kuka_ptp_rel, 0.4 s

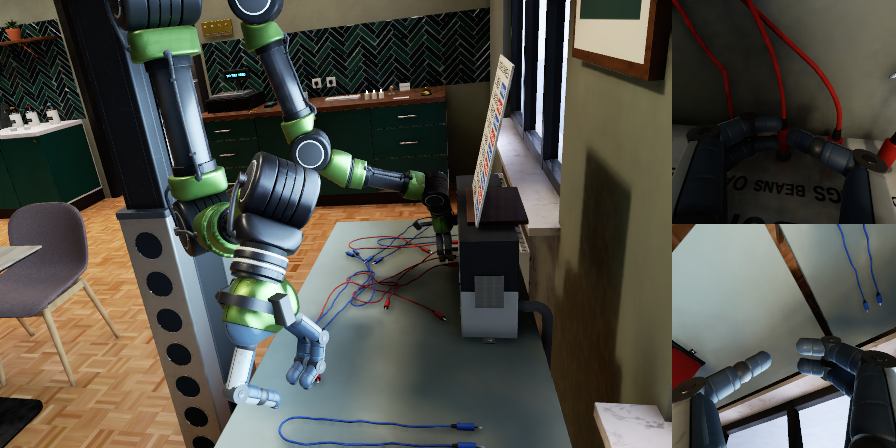R joints 45 -3 120 -34 -95 -114, 320 -537 298, 15 -6 -99, 47 88 2, 24, tips 0 -21 129, 12 20 130, -12 20 131. L joints 13 6 65 -36 -60 -90, 489 351 31, 10 -11 -99, 9 99 -10, 4, tips 0 11 126, 12 -10 130, -12 -11 130. Torso joints 811. Base. Camera 512 -962 679, -24 90 -36, 97 21 -11

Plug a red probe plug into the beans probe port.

R: PTP_REL {A1 -0.14, A2 0.09, A3 -0.14, A4 -0.09, A5 -0.05, A6 0.10}
R: GRIP(24.7)
L: PTP_REL {A1 -0.42, A2 2.77, A3 -3.15, A4 -0.17, A5 0.03, A6 0.59}
L: GRIP(0.0)
L: SET_thumb({thumb_x 0.0, thumb_y -2.7, thumb_z -2.8})
L: SET_index({index_x 0.0, index_y 1.8, index_z -1.3})
L: SET_middle({middle_x 0.0, middle_y 1.8, middle_z -1.1})
